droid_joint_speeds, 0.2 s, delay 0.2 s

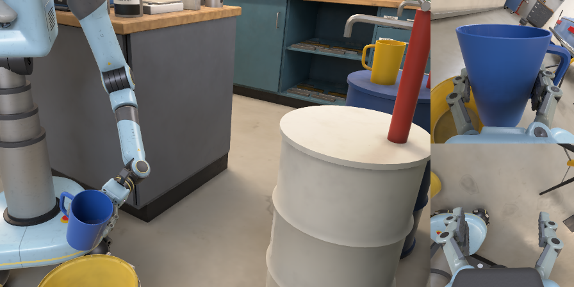R joints 28 29 97 31 -115 4, 485 -406 677, 0 0 -100, 0 -100 0, 104. L joints -6 16 64 -46 49 -107, 407 249 473, 80 -58 -19, -45 -77 45, 92. Torso joints 267. Camera 1313 406 1106, -89 18 -42, 18 98 3

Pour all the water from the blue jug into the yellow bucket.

[0.00, 0.00, 0.00, 0.00, 0.00, 0.00, 0.00, 0.16, 0.30, 0.09, 0.21, -0.12, 0.00, 0.21, 0.000]
